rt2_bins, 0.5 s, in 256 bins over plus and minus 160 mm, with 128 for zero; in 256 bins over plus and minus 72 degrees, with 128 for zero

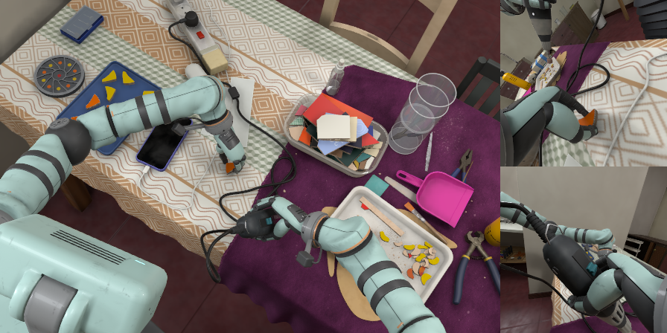R 453 -33 160, -49 45 -75, 48 86 19, 22, tips 13 17 103, 17 54 106, 2 49 104. L 578 127 11, 0 0 -100, 7 100 0, 9, tips 13 -24 105, 13 -55 105, 5 -37 57. Base. Camera 126 -202 1155, 38 23 -90, 63 -77 7

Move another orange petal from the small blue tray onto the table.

0 128 128 128 128 128 128 234 128 128 128 128 128 128 128 128 128 128 129 128 128 128 128 255 128 128 128 128 128 128 128 128 128 128 128 128
